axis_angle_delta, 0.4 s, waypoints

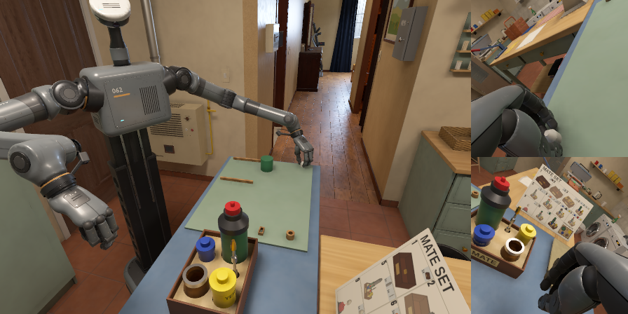R 577 -320 244, 1 0 -100, 94 34 1, 5, tips 16 36 124, 24 58 125, 6 58 125, -13 40 66. L 486 625 27, 5 -1 -100, -98 17 -5, 17, tips 16 -30 124, 25 -65 124, 6 -62 125, -13 -41 66. Base. Camera 1105 -381 663, -66 59 -46, 68 73 -4

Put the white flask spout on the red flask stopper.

right position: 0.1 0.0 0.0; gripper: 0.5; thumb: 0.0 0.0 0.0; index: 0.0 0.0 0.0; middle: 0.0 0.0 0.0; ring: 0.0 0.0 0.0
left position: 0.0 0.0 -0.2; gripper: 0.0; thumb: 0.1 -1.2 -0.3; index: 0.0 0.5 -0.1; middle: 0.0 0.6 -0.1; ring: 0.0 0.0 0.0
base: 0.0 0.0 0.0
